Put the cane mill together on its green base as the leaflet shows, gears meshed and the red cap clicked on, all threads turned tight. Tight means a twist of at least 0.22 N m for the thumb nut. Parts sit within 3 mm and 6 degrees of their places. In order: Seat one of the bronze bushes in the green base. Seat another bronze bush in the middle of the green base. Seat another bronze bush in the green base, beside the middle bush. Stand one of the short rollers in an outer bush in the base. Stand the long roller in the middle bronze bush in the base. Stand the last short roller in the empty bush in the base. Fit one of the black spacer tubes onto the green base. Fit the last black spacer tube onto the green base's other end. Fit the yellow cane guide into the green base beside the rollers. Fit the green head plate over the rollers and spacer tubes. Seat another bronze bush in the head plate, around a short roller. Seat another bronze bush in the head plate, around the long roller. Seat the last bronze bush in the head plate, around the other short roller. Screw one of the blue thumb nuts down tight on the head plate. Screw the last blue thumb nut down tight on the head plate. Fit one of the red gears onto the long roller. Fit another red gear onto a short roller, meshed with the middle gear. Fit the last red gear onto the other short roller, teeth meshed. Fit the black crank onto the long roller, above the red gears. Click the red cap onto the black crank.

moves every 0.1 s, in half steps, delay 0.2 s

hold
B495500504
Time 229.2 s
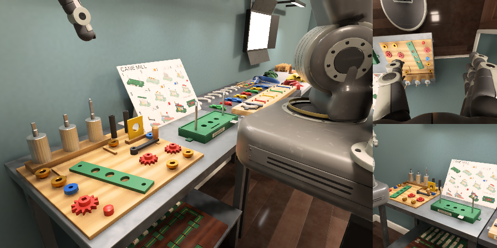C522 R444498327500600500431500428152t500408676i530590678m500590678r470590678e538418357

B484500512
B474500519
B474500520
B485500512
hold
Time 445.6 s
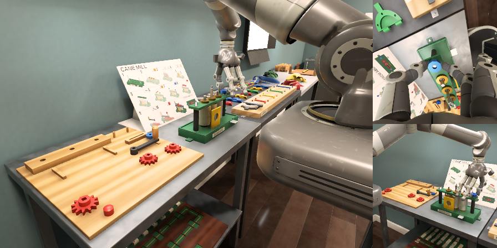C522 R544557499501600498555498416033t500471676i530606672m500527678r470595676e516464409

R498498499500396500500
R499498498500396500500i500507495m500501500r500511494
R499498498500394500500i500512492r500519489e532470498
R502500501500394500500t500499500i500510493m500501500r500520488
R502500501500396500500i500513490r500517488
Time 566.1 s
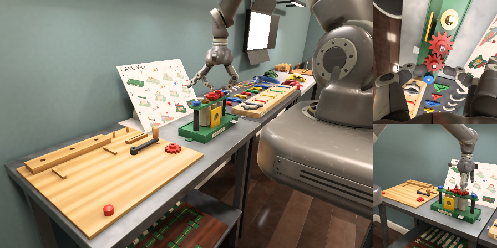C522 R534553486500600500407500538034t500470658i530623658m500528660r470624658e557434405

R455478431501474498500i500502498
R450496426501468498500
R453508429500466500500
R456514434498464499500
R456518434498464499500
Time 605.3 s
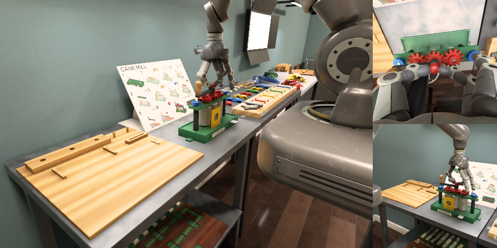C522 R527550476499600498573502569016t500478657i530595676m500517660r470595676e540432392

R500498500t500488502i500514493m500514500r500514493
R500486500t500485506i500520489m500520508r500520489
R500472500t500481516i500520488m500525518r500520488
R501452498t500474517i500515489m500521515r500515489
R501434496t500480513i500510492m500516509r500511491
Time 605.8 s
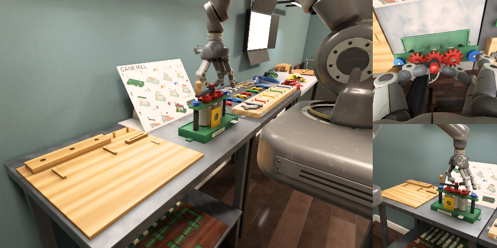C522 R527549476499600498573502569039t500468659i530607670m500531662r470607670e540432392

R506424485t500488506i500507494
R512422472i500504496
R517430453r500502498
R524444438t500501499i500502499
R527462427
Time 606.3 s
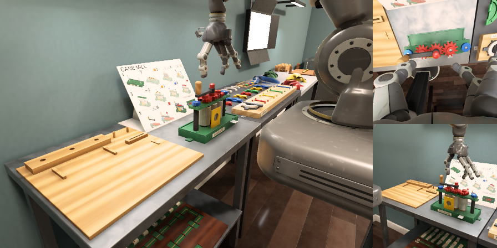C522 R529531473498600499573502568090t500441677i530623658m500555678r470623658e546425384

R530476421
R530484423
R525488432
R518492451
R511496470
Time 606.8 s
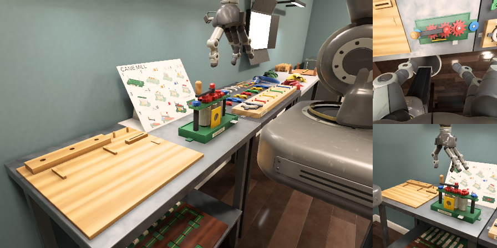C522 R536521453498600499573502568089t500442676i530625657m500555678r470624657e562416366

R506500487
hold
R500502500
hold
hold
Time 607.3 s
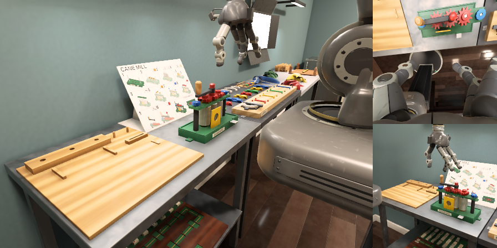C522 R539520446499600498573502569089t500442676i530625657m500555678r470624657e569414360

hold
hold
hold
hold
hold
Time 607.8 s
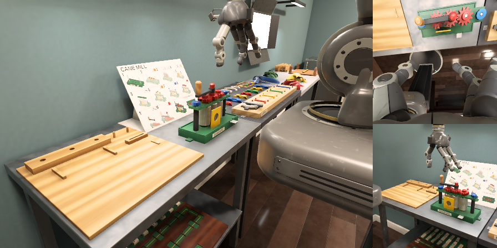C522 R539520446499600498573502569089t500442676i530625657m500555678r470624657e569414360

hold
hold
hold
hold
hold
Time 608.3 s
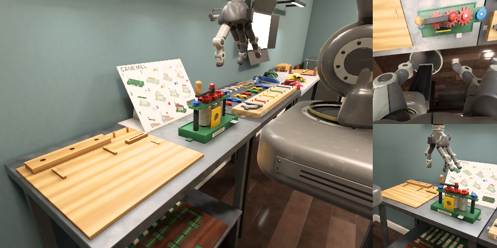C522 R539520446499600498573502569089t500442676i530625657m500555678r470624657e569414360

done
